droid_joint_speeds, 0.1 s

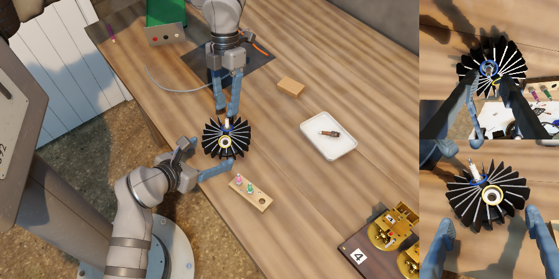R joints 33 30 -73 123 27 -63 -124, 437 78 37, 53 62 -57, 76 -65 0, 102. L joints 75 51 -84 103 -108 87 -121, 494 176 96, -8 -36 -93, 60 -76 25, 30. Camera 498 -369 768, -7 56 -83, 99 -6 -12

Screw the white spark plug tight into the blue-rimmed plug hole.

[0.03, 0.25, 0.08, 0.51, 0.21, -0.33, 0.15, 0.18, 0.22, 0.08, 0.05, -0.02, 0.10, 0.25, -0.14, 0.76]
